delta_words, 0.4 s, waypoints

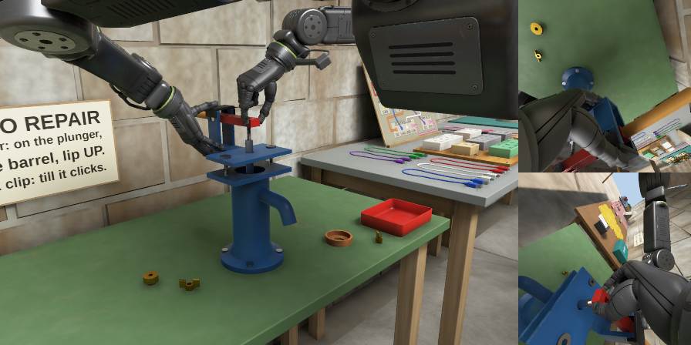R -14 109 775, -17 97 19, -80 -3 -59, 11, tips 13 23 104, 13 55 105, 6 38 53, -9 35 47, -18 35 43. L -97 135 850, 74 7 66, -2 -99 12, 81, tips 13 10 103, 19 -95 102, 4 -94 105, -9 -96 100, -24 -82 89. Base. Camera 414, -1 27 96, 100 2 0

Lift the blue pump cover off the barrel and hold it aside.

R left 2 up 6 away 2 tipaway 0 close 11t501511497i502488497m500500500r500500500l500500500 L up 35 tipnear 1 cw 1 tipright 2 close 3t504457500i498547505m501532500r501522505 B500500500
